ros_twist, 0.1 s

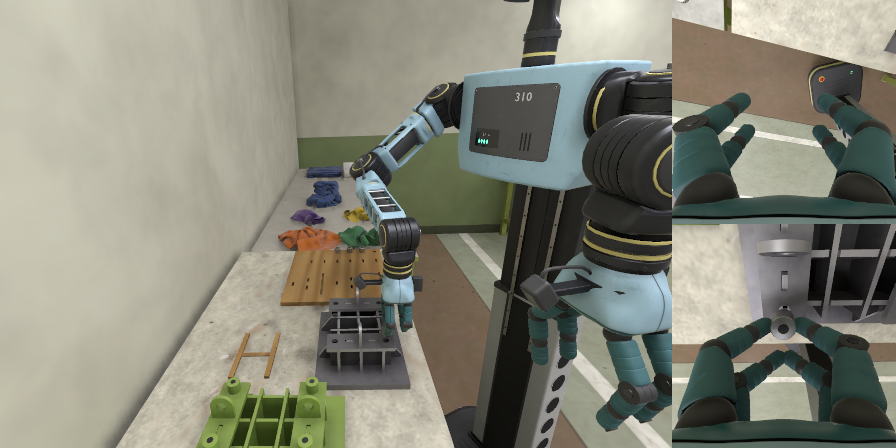R 387 3 108, 0 0 -100, -44 -90 0, 18, tips 18 -17 130, 19 16 131, -19 6 127, -19 -6 127. L 422 379 311, 0 0 -100, -24 -97 0, 63, tips 19 39 131, 19 -40 131, -19 -40 131, -19 40 131. Base. Camera 757 512 583, -39 -85 -35, -90 43 -3

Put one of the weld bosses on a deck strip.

right_twist: {linear: {x: 0.000, y: 0.000, z: 0.000}, angular: {x: 0.00, y: 0.00, z: 0.00}}
right_gripper: {position: 0.002}
right_thumb: {thumb_x: 0.000, thumb_y: 0.000, thumb_z: 0.000}
right_index: {index_x: 0.000, index_y: 0.000, index_z: 0.000}
right_middle: {middle_x: 0.000, middle_y: 0.000, middle_z: 0.000}
right_ring: {ring_x: 0.000, ring_y: 0.000, ring_z: 0.000}
left_twist: {linear: {x: 0.000, y: 0.000, z: 0.000}, angular: {x: 0.00, y: 0.00, z: 0.00}}
left_gripper: {position: 0.063}
left_thumb: {thumb_x: 0.000, thumb_y: 0.000, thumb_z: 0.000}
left_index: {index_x: 0.000, index_y: 0.000, index_z: 0.000}
left_middle: {middle_x: 0.000, middle_y: 0.000, middle_z: 0.000}
left_ring: {ring_x: 0.000, ring_y: 0.000, ring_z: 0.000}
cmd_vel: {linear: {x: 0.000, y: 0.000}, angular: {z: 0.00}}
